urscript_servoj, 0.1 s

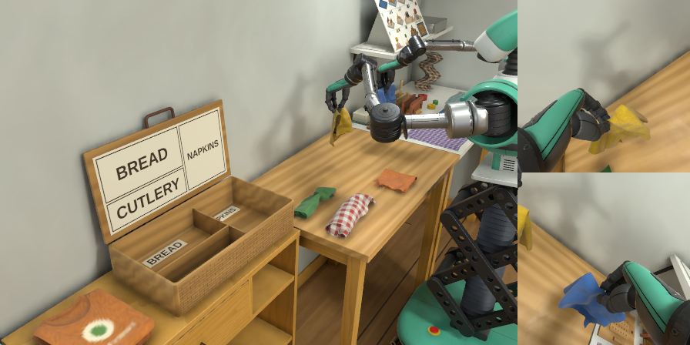R joints 108 60 -94 112 68 -71 56, 536 -198 1065, 2 0 -100, 100 2 2, 0, tips 14 39 124, 19 54 126, 2 49 126, -12 47 122, -28 48 109. L joints 84 31 -66 92 50 -86 53, 598 83 1054, 0 0 -100, -100 1 0, 0, tips 12 -39 124, 19 -53 126, 4 -55 127, -13 -47 121, -28 -49 109. Torso joints 274. Base. Camera -218 1688 1712, 53 -71 -46, -80 -59 0
servoj([1.8812, 1.0404, -1.6352, 1.9573, 1.1835, -1.2351, 0.9699]) # right
rq_move(255) # right
set_thumb([0.014, 0.039, 0.124]) # right
set_index([0.019, 0.054, 0.126]) # right
set_middle([0.002, 0.049, 0.126]) # right
set_ring([-0.012, 0.047, 0.122]) # right
set_little([-0.028, 0.048, 0.109]) # right
servoj([1.4611, 0.5364, -1.1538, 1.5987, 0.8667, -1.4984, 0.9235]) # left
rq_move(255) # left
set_thumb([0.012, -0.039, 0.124]) # left
set_index([0.019, -0.053, 0.126]) # left
set_middle([0.004, -0.055, 0.127]) # left
set_ring([-0.013, -0.047, 0.121]) # left
set_little([-0.028, -0.049, 0.109]) # left
set_torso([0.274])
set_base([0.000, 0.000, 0.0000])

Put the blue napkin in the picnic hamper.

servoj([1.8852, 1.0273, -1.6348, 1.9634, 1.1751, -1.2516, 0.9936]) # right
set_thumb([0.019, 0.069, 0.110]) # right
set_index([0.020, 0.036, 0.118]) # right
set_middle([0.004, 0.039, 0.121]) # right
servoj([1.4563, 0.5547, -1.1478, 1.6153, 0.8717, -1.4957, 0.9225]) # left
set_thumb([0.019, -0.068, 0.111]) # left
set_index([0.020, -0.038, 0.119]) # left
set_middle([0.005, -0.044, 0.121]) # left
set_base([-0.003, 0.010, -0.0001])
